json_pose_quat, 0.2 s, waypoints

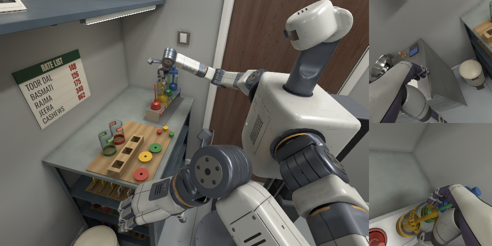R 551 -573 1076, 0 0 -100, 42 -91 0, 60, tips 15 8 124, 24 83 125, 6 83 125, -10 41 57, -21 41 52. L 401 310 1185, 0 0 -100, -100 0 0, 96, tips 15 12 123, 21 -106 124, 4 -106 125, -13 -107 122, -28 -104 102. Base. Camera 350 499 1589, 2 -79 -61, -99 -9 7
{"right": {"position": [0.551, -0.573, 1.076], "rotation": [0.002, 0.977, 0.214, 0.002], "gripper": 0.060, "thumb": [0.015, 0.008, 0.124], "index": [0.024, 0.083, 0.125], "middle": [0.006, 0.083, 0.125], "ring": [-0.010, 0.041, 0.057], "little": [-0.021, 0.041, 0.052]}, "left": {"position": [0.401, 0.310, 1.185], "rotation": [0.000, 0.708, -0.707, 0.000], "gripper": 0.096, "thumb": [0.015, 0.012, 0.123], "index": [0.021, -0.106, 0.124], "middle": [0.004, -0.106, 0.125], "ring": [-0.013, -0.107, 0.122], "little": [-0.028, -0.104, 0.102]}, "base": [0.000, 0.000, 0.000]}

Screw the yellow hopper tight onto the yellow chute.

{"right": {"position": [0.551, -0.573, 1.075], "rotation": [-0.001, 0.990, 0.141, -0.002], "gripper": 0.045, "thumb": [0.016, 0.026, 0.123], "index": [0.023, 0.074, 0.124], "middle": [0.006, 0.074, 0.124], "ring": [-0.010, 0.043, 0.056], "little": [-0.021, 0.042, 0.051]}, "left": {"position": [0.400, 0.310, 1.185], "rotation": [0.000, 0.707, -0.707, 0.000]}}
